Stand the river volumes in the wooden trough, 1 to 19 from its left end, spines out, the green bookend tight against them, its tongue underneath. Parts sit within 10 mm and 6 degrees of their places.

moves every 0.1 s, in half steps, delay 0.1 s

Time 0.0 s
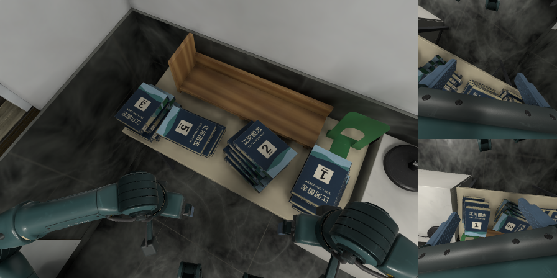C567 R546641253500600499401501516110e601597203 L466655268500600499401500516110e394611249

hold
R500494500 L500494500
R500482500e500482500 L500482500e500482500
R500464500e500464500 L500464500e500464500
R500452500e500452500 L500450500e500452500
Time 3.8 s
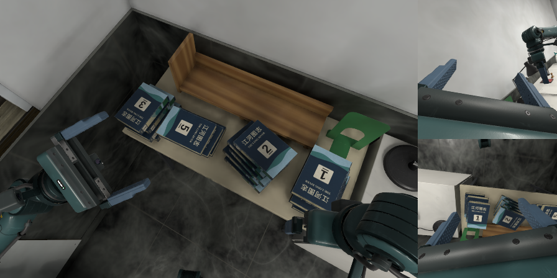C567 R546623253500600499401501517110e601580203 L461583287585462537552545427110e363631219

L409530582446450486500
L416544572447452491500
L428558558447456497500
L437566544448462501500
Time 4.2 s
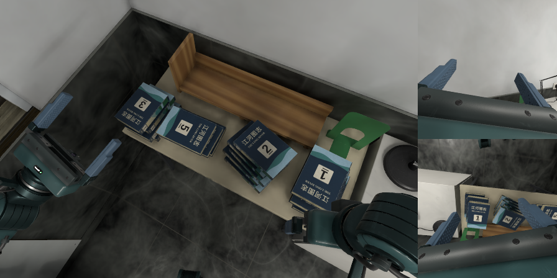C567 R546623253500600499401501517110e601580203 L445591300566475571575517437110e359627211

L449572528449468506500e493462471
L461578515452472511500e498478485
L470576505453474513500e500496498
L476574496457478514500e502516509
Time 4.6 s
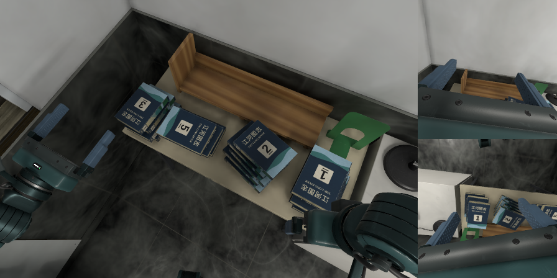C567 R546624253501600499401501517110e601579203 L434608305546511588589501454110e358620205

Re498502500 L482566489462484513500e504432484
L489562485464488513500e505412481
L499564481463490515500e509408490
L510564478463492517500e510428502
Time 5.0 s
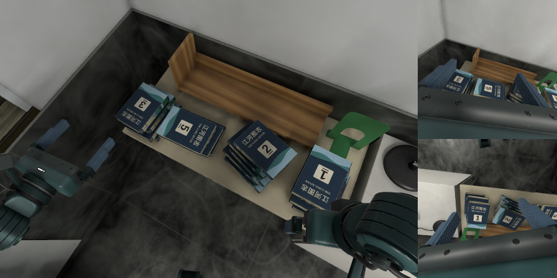C567 R546623253501600499401501517110e601580203 L430619303535534587593499463110e358612203

L507550479470494513500e509456506
L500530485482496508500e505480503
L496516491491498504500
L499508496
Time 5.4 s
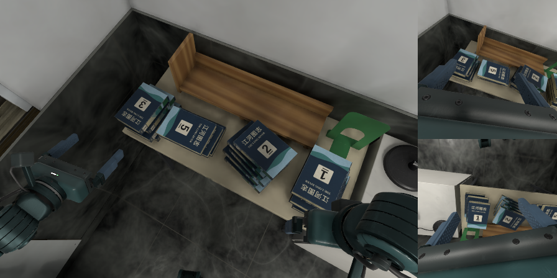C567 R546624253501600499401501517110e601580203 L430627300529549582594500466110e359606204

hold
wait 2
R496502501500500502500
R489504503500502506500
R476508504501504513500
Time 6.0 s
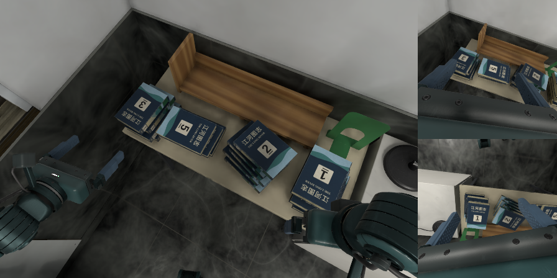C567 R545624253499600499401499517110e601580203 L431627299529550582594500466110e359607204

R464512505501504519500
R452514509500506523500
R442514510501508529500
R429514511499512537500
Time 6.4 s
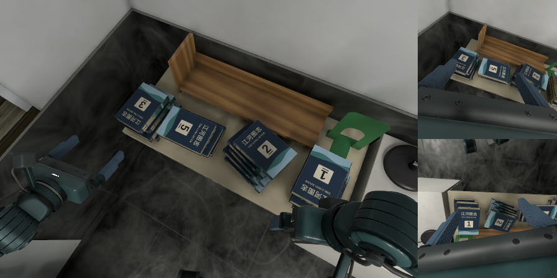C567 R538626254486599500403486521110e601582205 L431627299529550582594500466110e359607204

R419510509497514545500
R413502509496518550500e513542522
R407494509493522554500e513546522
R405484509487526559500e511548521
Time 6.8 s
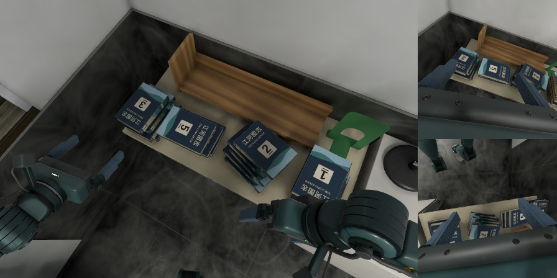C567 R518627256451587501418454534110e604590210 L431627299529550582594500466110e359607204

R406470511482528563500e512550519
R414456515477532568500e515554516
R423444520472534571500e513558516
R438434526467536574500e514562512
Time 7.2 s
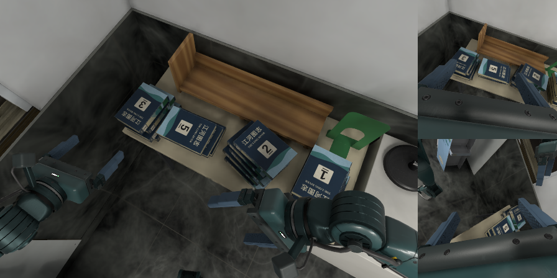C567 R500619259418556505457431558110e606601214 L431627299529550582594500466110e359607204

R454426534462538577500e515566508
R475422543455540579500e513568505 L500500500
R496424555451542578500e512564501
R517432562447540579500e511566499
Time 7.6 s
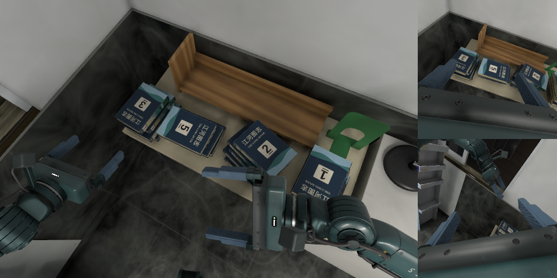C567 R493604268403510521513445583110e608613216 L431627299529550582594500466110e359607204

R536448571441538580500e506574501
R552472579432538582500
R567498585428538581500
R579524586428538579500
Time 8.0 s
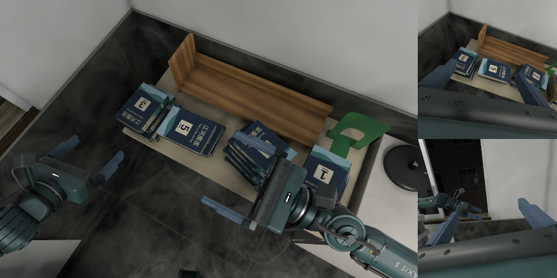C567 R501597281415477547549497587110e609625216 L431627299529550582594500466110e359607204

R590550583429540575500
R595572573431540569500
R596592561432540565500
R595606549435538560500
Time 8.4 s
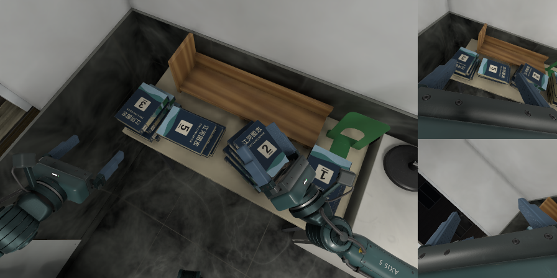C567 R522611299451476584552570550110e608644212 L431627299529550582594500466110e359607204

R591618533439538555500e495558472
R584620517443538547500e493556471
R574620502448536543500e492550473
R564614491453534538500e494542474
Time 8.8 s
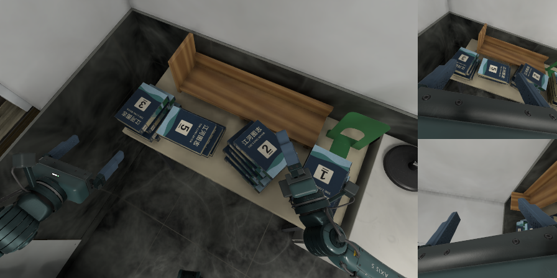C567 R539635303480503598529596503110e607655206 L431627299529549582594500466110e359607204

R555604485457532530500e493534478
R544590480463528524500e495528480
R534578478468524521500e496524483
R528564478475518516500e496520484
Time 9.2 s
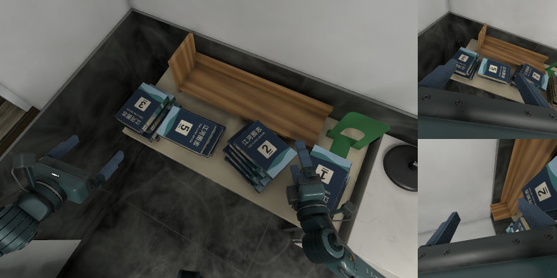C567 R549653300496525597510596475110e607660202 L430627299529549582594500466110e359607204

R521548481481514512500
R516532485488510507500
R508516494493506502500
hold
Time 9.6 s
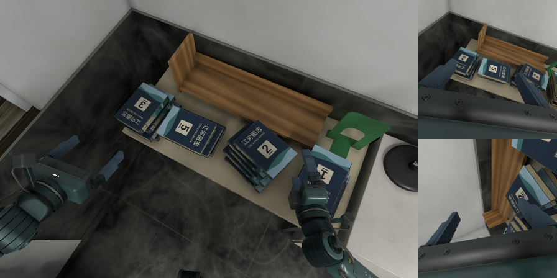C567 R553662297503537593499593463110e606663199 L431627299529549582594500466110e359607204

hold
hold
hold
L496502501498498500500
L488508505497496497500
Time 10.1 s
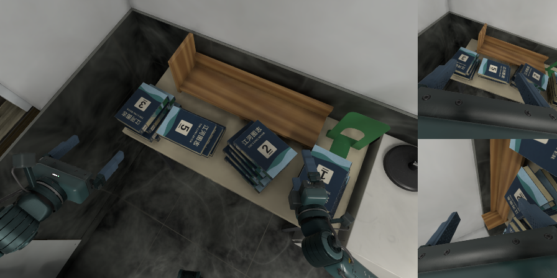C567 R553662297503537593499593463110e606663199 L430627299529550582594500466110e359607204

L479514509498492493500
L472522512496488491500
L469530515495484488500e494550507
L471538517493484486500e496556509
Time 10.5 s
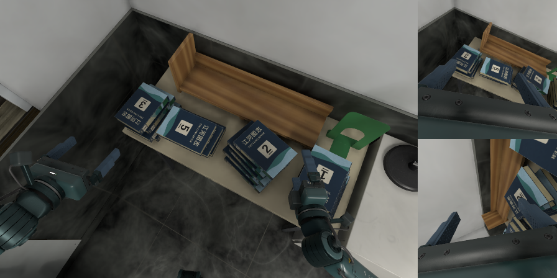C567 R553662297503537593499593463110e606663199 L425631302526551582596493474110e358615204

L479548519491484485500e500568516
L495554521489486485500e505576530
L513562524487488484500e516580543
L535560525487490484500e524578553
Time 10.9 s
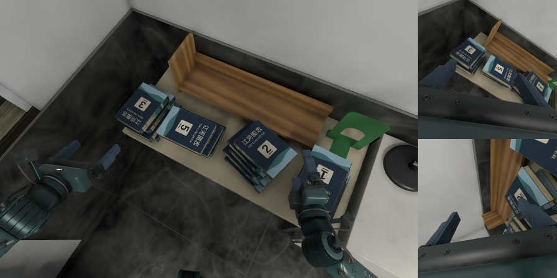C567 R553662297503537593499593463110e606663199 L423641305523553581597482484110e358625208

L558560525486494488500e535574567
L579552524490498491500e545564575
L598544521491502496500e555552584
L612532516494506500500e564534588
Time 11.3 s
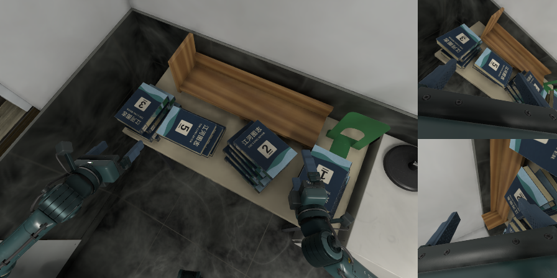C567 R553662297503537593499593463110e606663199 L439653311525559577596473489110e368643225

L619518511499508506500e572518590
L622508506501510511500e573506587
L617498501505510514500e574494581
L609490494509510515500e575480572
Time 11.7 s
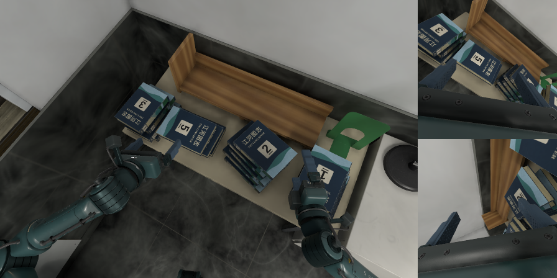C567 R553662297503537593499593463110e606663199 L464655313526560576596480483110e383645244

L597486492510508517500e571474563
L585482491513506516500e565468554
L570482491513506514500e555464543
L554484491511506513500e542468531
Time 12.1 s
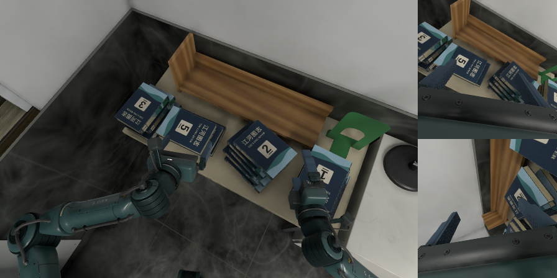C567 R553662297503537593499593463110e606663199 L480652311523557579597492477110e394641253

L539486493510504511500e538480522
L526490494507502506500e521484514
L513496497503502503500e509490506
Le504498501
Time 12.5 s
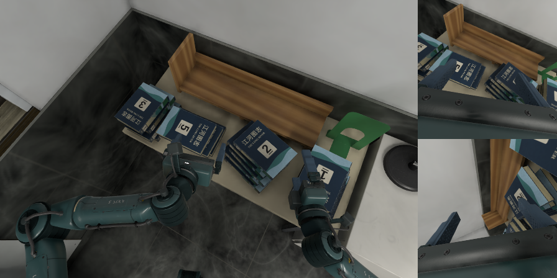C567 R553662297503537593499593463110e606663200 L487650310521553582597500475110e402635259

L500498500500500500500
hold
hold
Le504514499
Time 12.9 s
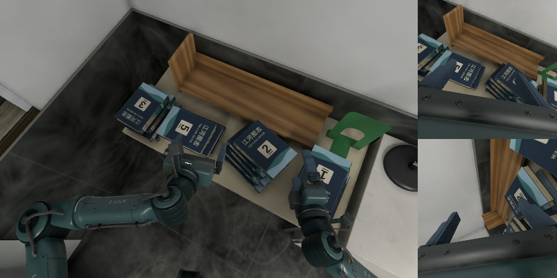C567 R553662297503537593499593463110e606663199 L487650310521553582597500475110e402635259

Le509538496
L500502500e514558493
Le521566491
Le528570488
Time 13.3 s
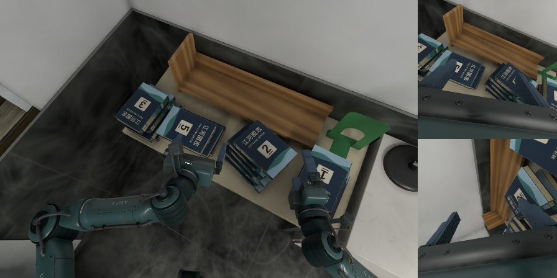C567 R553662297503537593499593463110e606663199 L488650310522553582597500474110e405645257

L498500500e531568485
L498502501e534568482
Le540564481
L500502500e531544485
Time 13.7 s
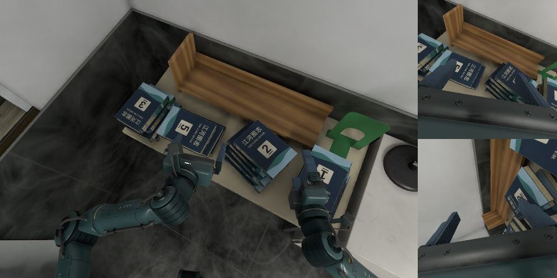C567 R553662297503537593499593463110e606663199 L488650310522553582597500474110e412659254

L498502500e512518493
Le502502499
hold
hold
B500500499
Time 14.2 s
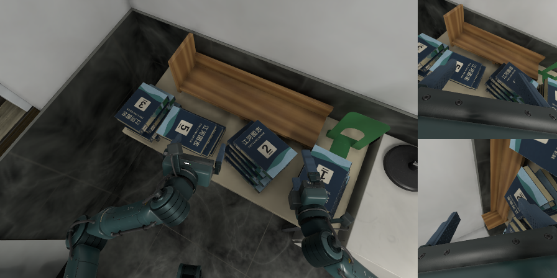C567 R553662297503537593499593463110e606663199 L487650310522553582597500474110e414662253

B502500490
B506500475
L502500500 B511501457
R502502500500500502500 B515501442
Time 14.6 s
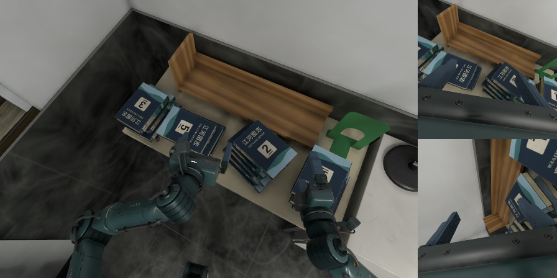C567 R561662294509537592497593463110e608663194 L497650312527553580595500468110e420662260

B517500434
B517500431
B516500436
B513501446
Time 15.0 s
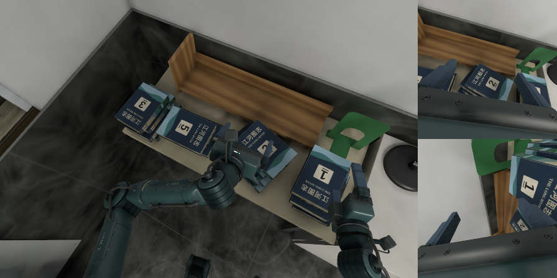C567 R583662286524538589490593464110e612663181 L523650314540553575588500452110e435662274

B510500461
B505500479
B502501494
B500503501
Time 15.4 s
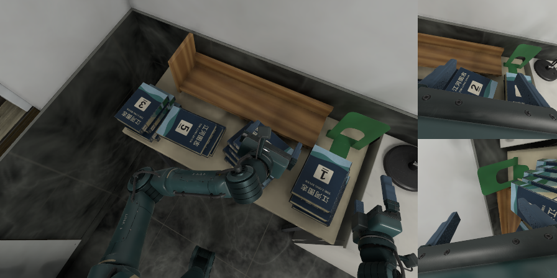C567 R595662280533538587486593465110e613663170 L538650314547553570583500444110e449662284

B500506501
B500509500
B500513500
B500516500
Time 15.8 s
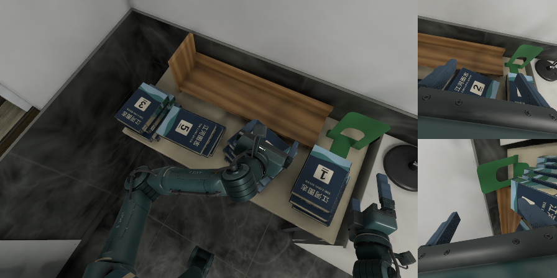C567 R592662281533537587486593465110e610663172 L534650315547553570583500444110e446662286

B501519500
B501521500
B501524500
B501527500
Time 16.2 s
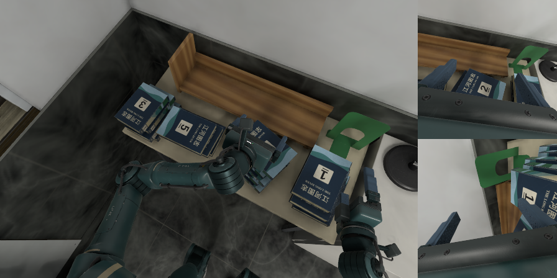C567 R585662285533538587487593465110e605663175 L528650319547553570583500444110e440662289

B501529500
B501531500
B501533500
B501535500
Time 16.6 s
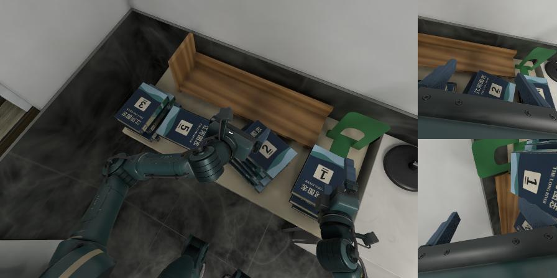C567 R575662292533537587487593465110e595663181 L517650326547553570583500444110e430662295

B501536500
B501538500
B502539500
B502540500
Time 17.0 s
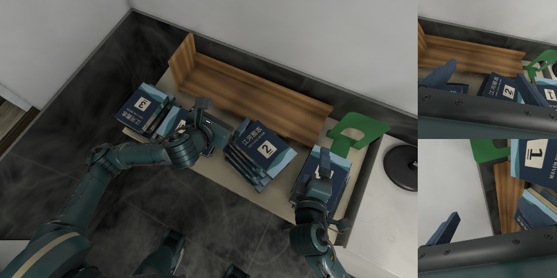C567 R560662300533537587487593465110e578663191 L502650334547553570583500444110e414662304

B501541500
B501542500
B501541500
B502541500
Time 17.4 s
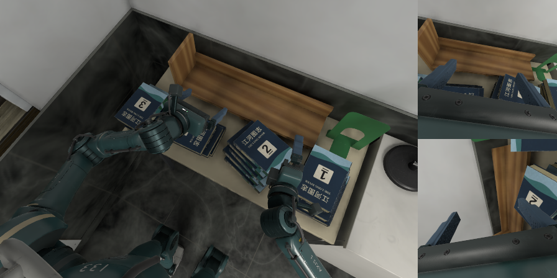C567 R546662308533537587487593465110e567663198 L489650342547553570583500444110e402662311

B502541500
B501541500
B501540500
B501539500
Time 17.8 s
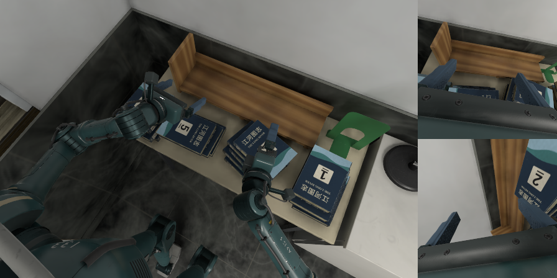C567 R530662318533537587487593465110e549663208 L472650352547553570583500444110e384662322

B502537500
B501536500
B501534500
B501532500
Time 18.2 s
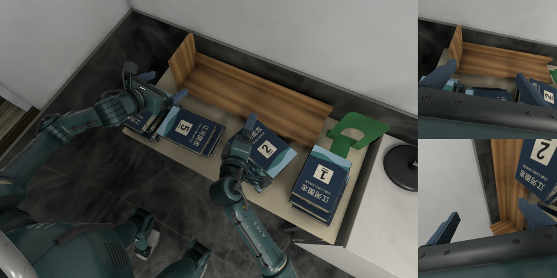C567 R519662325533538587487593465110e539663214 L461650359547553570583500444110e374662328

B501530500
B501528500
B501526500
B501523500
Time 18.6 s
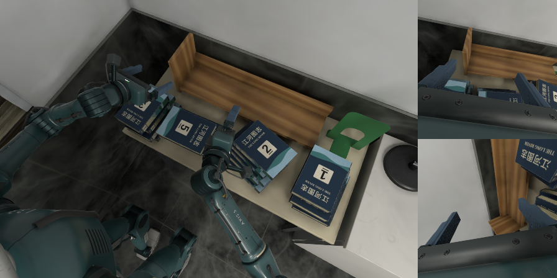C567 R508662331533537587487593465110e528663221 L450650365548553570583500444110e363662334

B501520500
B500517500
B500515500
B500512500
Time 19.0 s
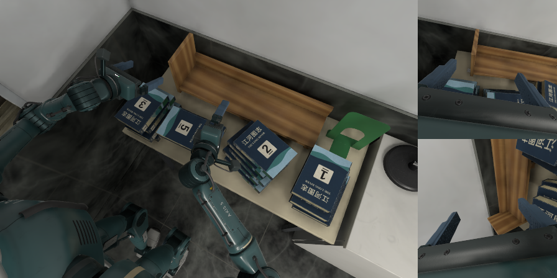C567 R500662335533537587487593465110e519663226 L443650369547553570583500444110e354662339

B501508500
B501504500
hold
hold
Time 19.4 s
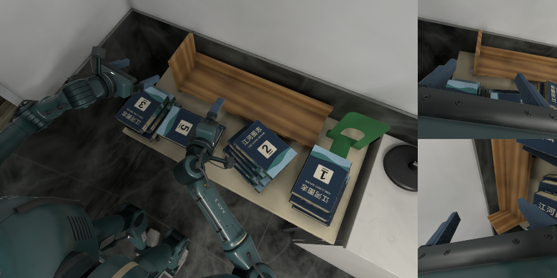C567 R498662337533538587487593465110e517663227 L441650371547553570583500444110e353662341

hold
hold
R537508476500508500460
R574518451500516502460
R594522437498518501460
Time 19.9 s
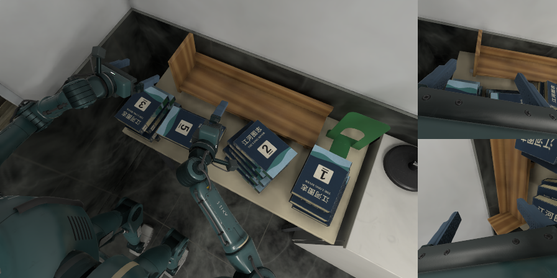C567 R506664332537538585484593466097e519661221 L441650371548553570583500444110e353662341

R594522437498518501465
R592520439498518500500
R592520437500520500500
R592520437500520500500
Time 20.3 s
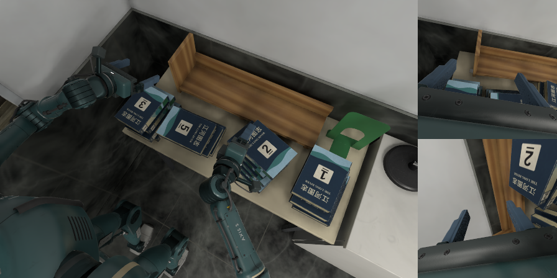C567 R525668319548539579479592467062e522653205 L441650371548553570583500444110e352662341

R592522437498520501500
R592522439498520501500
R592520437498518501500
R592522437498518500500
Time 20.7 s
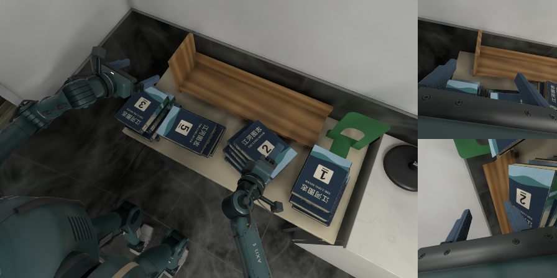C567 R544673306557541571474591469062e522642193 L441650371548553570583500444110e352662341

R592520437500520500500
R590522436500520502500
R590520436498520501500
R592520437498520501500
